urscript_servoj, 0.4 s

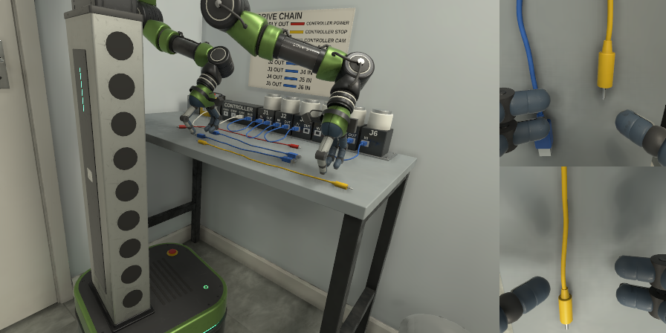R joints 55 -2 77 -36 -91 -66, 213 -523 846, 2 1 -100, 97 26 2, 46, tips 0 -32 129, 12 30 131, -12 31 131. L joints -67 -5 81 37 -90 68, 138 -86 849, 1 2 -100, -100 -9 -1, 46, tips 0 32 130, 12 -31 131, -12 -31 131. Torso joints 828. Base. Camera -381 -883 1062, 65 69 -32, 74 -66 8
servoj([0.9684, -0.0311, 1.3470, -0.6305, -1.5833, -1.1533]) # right
rq_move(163) # right
set_thumb([0.000, -0.032, 0.129]) # right
set_index([0.012, 0.030, 0.131]) # right
set_middle([-0.012, 0.031, 0.131]) # right
servoj([-1.1774, -0.0851, 1.4081, 0.6496, -1.5734, 1.1927]) # left
rq_move(162) # left
set_thumb([0.000, 0.032, 0.130]) # left
set_index([0.012, -0.031, 0.131]) # left
set_middle([-0.012, -0.031, 0.131]) # left
set_torso([0.828])
set_base([0.000, 0.000, 0.0000])

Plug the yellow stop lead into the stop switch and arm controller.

servoj([1.0400, 0.0746, 1.2125, -0.6446, -1.5775, -1.1237]) # right
rq_move(162) # right
set_index([0.012, 0.031, 0.130]) # right
servoj([-1.2290, -0.0198, 1.3232, 0.6903, -1.4701, 1.2742]) # left
set_thumb([0.000, 0.033, 0.130]) # left
set_middle([-0.012, -0.030, 0.131]) # left
set_base([0.000, 0.000, 0.0001])
